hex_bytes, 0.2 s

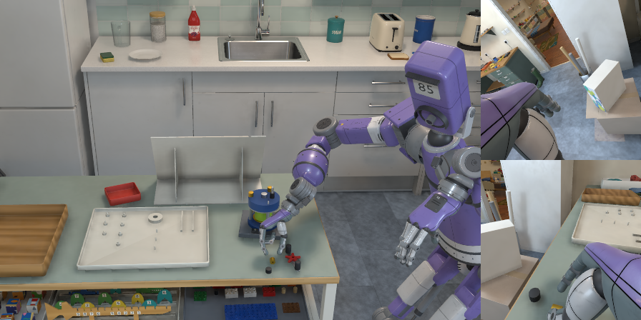R 122 1124 1501, 2 85 -53, -100 0 -4, 15, tips 15 26 124, 15 67 125, 6 44 74, -10 40 66. L 413 772 1052, 0 100 0, 83 0 56, 96, tips 15 12 123, 21 -106 124, 4 -106 125, -13 -107 122. Base. Camera 1169, 1 47 88, 100 -2 0

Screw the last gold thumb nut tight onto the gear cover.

7C68008468039517F4D78800800800800800800800800800800800800800800800800800800000800800800800800800800800800800800800800800800
